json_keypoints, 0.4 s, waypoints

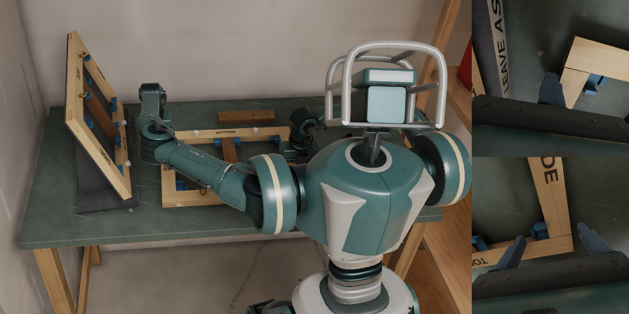R 336 24 49, 0 0 -100, -11 -99 0, 90. L 577 416 23, 0 0 -100, -11 -99 0, 0. Base. Camera -717 509 1149, 71 -20 -67, -24 -97 4
{"right": {"points": [335.9, 23.9, 168.9, 342.5, 78.6, 48.8, 330.2, -31.2, 48.9]}, "left": {"points": [577.7, 417.0, 143.5, 576.3, 406.5, 23.5, 578.4, 426.4, 23.4]}, "base": [0.0, 0.0, 0.000]}

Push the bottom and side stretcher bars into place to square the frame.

{"right": {"points": [335.8, 24.4, 168.9, 342.4, 79.1, 48.9, 330.1, -30.7, 49.0]}, "left": {"points": [577.3, 416.5, 139.7, 576.0, 406.2, 19.7, 578.2, 426.1, 19.7]}, "base": [-0.1, 0.1, 0.000]}
